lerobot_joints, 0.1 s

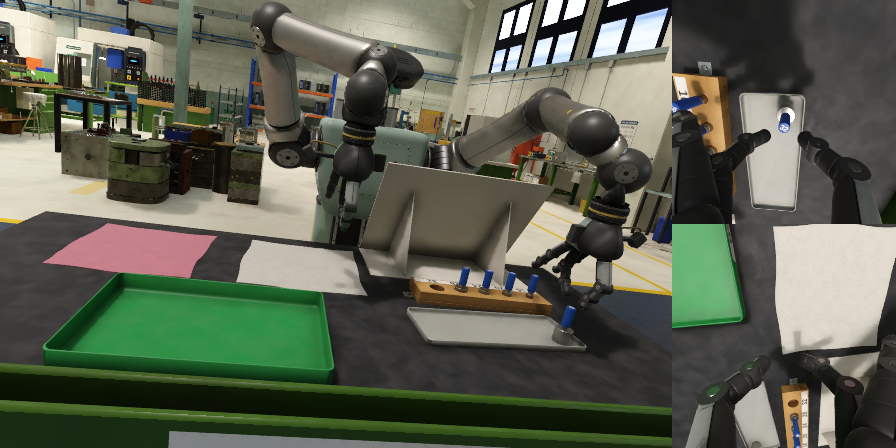R joints 144 15 -131 95 -65 55 -19, 510 -121 1034, -11 0 -99, -99 0 11, 30, tips 0 -25 145, 23 103 129, 0 23 147, -23 103 129. L joints 129 20 -147 66 -72 51 -55, 634 311 974, -6 1 -100, 100 0 -6, 30, tips 0 25 145, 23 -98 133, 0 -23 146, -23 -102 130. Torso joints 602. Base. Camera 1283 -252 1231, -95 15 -26, 11 98 15
{"right_j1.pos": 143.9, "right_j2.pos": 15.0, "right_j3.pos": -131.4, "right_j4.pos": 95.3, "right_j5.pos": -65.5, "right_j6.pos": 54.6, "right_j7.pos": -19.1, "right_grip.pos": 23, "right_thumb_x.pos": 0.0, "right_thumb_y.pos": -24.5, "right_thumb_z.pos": 144.9, "right_index_x.pos": 23.0, "right_index_y.pos": 102.6, "right_index_z.pos": 129.2, "right_middle_x.pos": 0.0, "right_middle_y.pos": 22.8, "right_middle_z.pos": 146.8, "right_ring_x.pos": -23.0, "right_ring_y.pos": 102.6, "right_ring_z.pos": 129.2, "left_j1.pos": 129.1, "left_j2.pos": 19.6, "left_j3.pos": -147.0, "left_j4.pos": 66.2, "left_j5.pos": -71.9, "left_j6.pos": 51.1, "left_j7.pos": -55.5, "left_grip.pos": 24, "left_thumb_x.pos": 0.0, "left_thumb_y.pos": 25.0, "left_thumb_z.pos": 145.3, "left_index_x.pos": 23.0, "left_index_y.pos": -97.9, "left_index_z.pos": 133.3, "left_middle_x.pos": 0.0, "left_middle_y.pos": -22.9, "left_middle_z.pos": 146.3, "left_ring_x.pos": -23.0, "left_ring_y.pos": -102.2, "left_ring_z.pos": 129.5, "t1.pos": 601.6, "forward.pos": 0.0, "left.pos": 0.0, "turn_left.pos": 0.0}

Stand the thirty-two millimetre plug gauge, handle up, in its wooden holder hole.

{"right_j1.pos": 143.9, "right_j2.pos": 14.9, "right_j3.pos": -131.4, "right_j4.pos": 95.3, "right_j5.pos": -65.5, "right_j6.pos": 54.6, "right_j7.pos": -19.1, "right_grip.pos": 24, "right_thumb_x.pos": 0.0, "right_thumb_y.pos": -24.4, "right_thumb_z.pos": 145.0, "right_index_x.pos": 23.0, "right_index_y.pos": 102.8, "right_index_z.pos": 129.6, "right_middle_x.pos": 0.0, "right_middle_y.pos": 22.9, "right_middle_z.pos": 146.8, "right_ring_x.pos": -23.0, "right_ring_y.pos": 102.8, "right_ring_z.pos": 129.6, "left_j1.pos": 128.3, "left_j2.pos": 21.2, "left_j3.pos": -145.6, "left_j4.pos": 67.8, "left_j5.pos": -70.7, "left_j6.pos": 48.9, "left_j7.pos": -54.0, "left_grip.pos": 24, "left_thumb_x.pos": 0.0, "left_thumb_y.pos": 24.9, "left_thumb_z.pos": 145.4, "left_index_x.pos": 23.0, "left_index_y.pos": -101.4, "left_index_z.pos": 129.5, "left_middle_x.pos": 0.0, "left_middle_y.pos": -22.3, "left_middle_z.pos": 146.6, "left_ring_x.pos": -23.0, "left_ring_y.pos": -102.5, "left_ring_z.pos": 129.3, "t1.pos": 601.6, "forward.pos": 0.0, "left.pos": 0.0, "turn_left.pos": 0.0}
